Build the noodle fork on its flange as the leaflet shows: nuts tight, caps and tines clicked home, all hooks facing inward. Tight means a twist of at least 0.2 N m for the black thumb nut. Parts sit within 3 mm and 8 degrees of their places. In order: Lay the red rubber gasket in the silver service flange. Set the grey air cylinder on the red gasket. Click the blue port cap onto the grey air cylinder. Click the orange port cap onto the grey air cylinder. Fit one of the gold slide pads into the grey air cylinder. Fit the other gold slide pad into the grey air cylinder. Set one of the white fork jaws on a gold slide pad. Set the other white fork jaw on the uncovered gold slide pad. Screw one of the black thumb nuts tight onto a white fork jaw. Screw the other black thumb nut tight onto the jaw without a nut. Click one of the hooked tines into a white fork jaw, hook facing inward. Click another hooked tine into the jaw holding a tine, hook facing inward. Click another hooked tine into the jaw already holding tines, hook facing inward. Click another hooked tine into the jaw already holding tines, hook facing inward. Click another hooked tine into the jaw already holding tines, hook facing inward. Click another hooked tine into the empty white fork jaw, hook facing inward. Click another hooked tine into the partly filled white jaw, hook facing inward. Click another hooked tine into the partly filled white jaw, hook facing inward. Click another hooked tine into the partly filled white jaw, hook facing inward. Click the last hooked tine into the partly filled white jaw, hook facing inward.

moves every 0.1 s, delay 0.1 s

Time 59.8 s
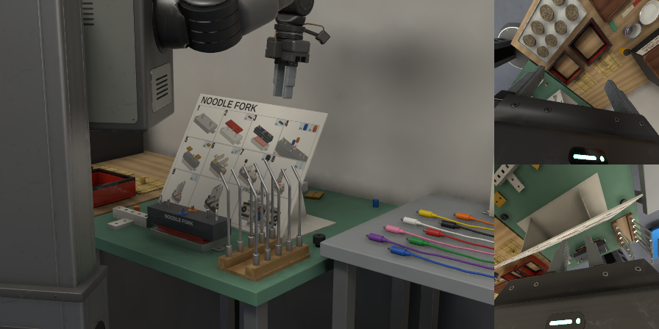C514 R524565675488599495538500407030e555482623 L369552726500600500516500599110e336473674

R557506508500543502500e518512481
R553519508500543502500
R547532510500543502500
R541542513501543501500
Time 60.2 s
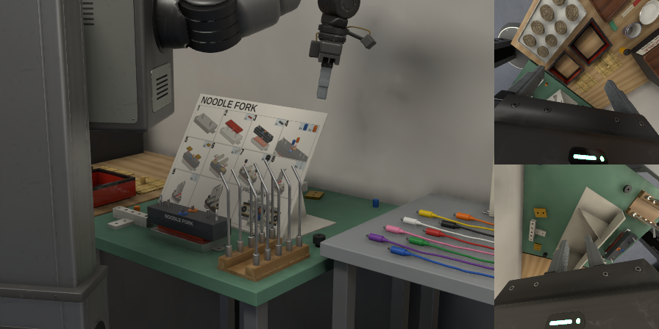C514 R545571679484599503478499403030e562489617 L369551726500600500516500599110e336473674

R535550516501543501500
R532555517502543501500
R530558517502543501500
R529559517503543501500e501536506
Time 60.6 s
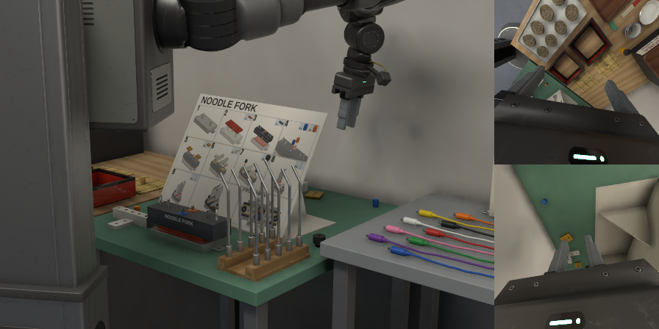C514 R559592685487598513426499433030e565504617 L369551726500600500516500599110e336473674

R529561517503543501500
R529560517503543500500
R528557516503540500500
R524551515503535500500
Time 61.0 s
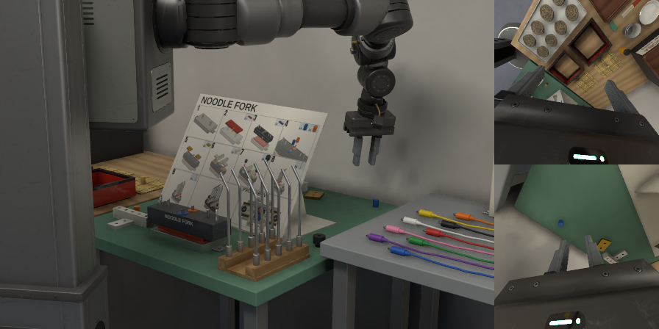C514 R571616692496598521401499486030e563520622 L369551726500600500516500599110e336473674

R519541511503528499500
R512529508502521499500
R506516505501512499500
hold
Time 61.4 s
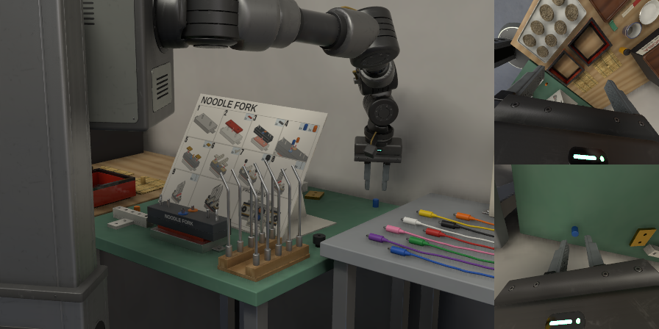C514 R578628695504597523402500518030e558530627 L369551726500600500516500599110e336473674

hold
hold
hold
hold
hold
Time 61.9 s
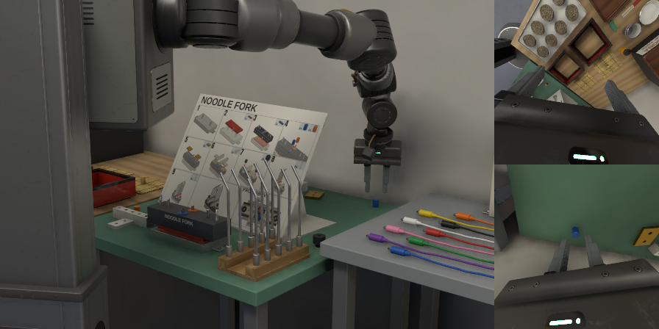C514 R578629695504597523402500518030e558531627 L369551726500600500516500599110e336473674

R500501500
hold
R500500501
hold
R500500500
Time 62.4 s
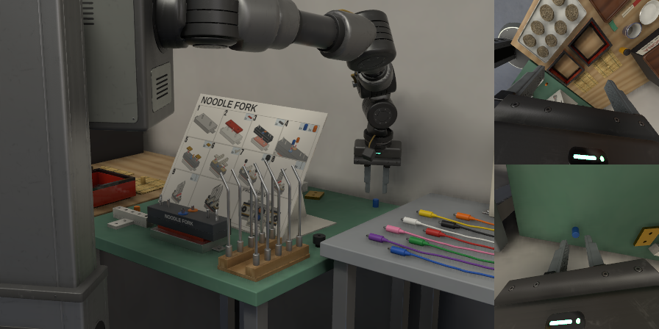C514 R578629695504597523402500518030e558531627 L369551726500600500516500599110e336473674

hold
R500503499
R500512499501500500500
R501521499
R501521500
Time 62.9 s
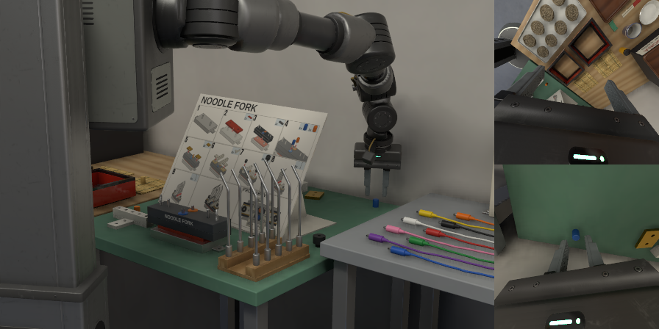C514 R578633695504597524402500518030e557534627 L369551726500600500516500599110e336473674

R500516501500500500477
R499509500
hold
hold
